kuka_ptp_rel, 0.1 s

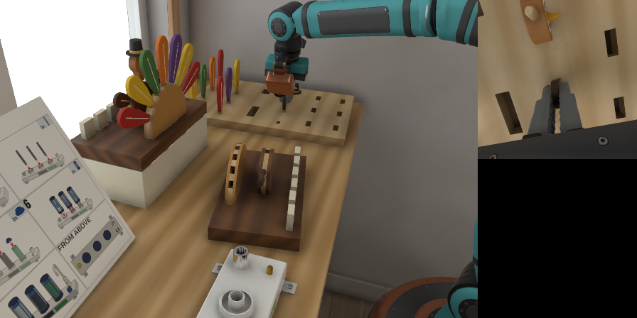R joints 24 3 100 -9 73 -113, 636 -288 70, 0 -17 -99, -100 -3 0, 7. Base. Camera 395 855 554, 27 -82 -51, -95 -33 3

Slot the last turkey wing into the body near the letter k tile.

PTP_REL {A1 0.00, A2 -0.09, A3 -0.64, A4 0.03, A5 0.71, A6 -0.12}
GRIP(0.3)
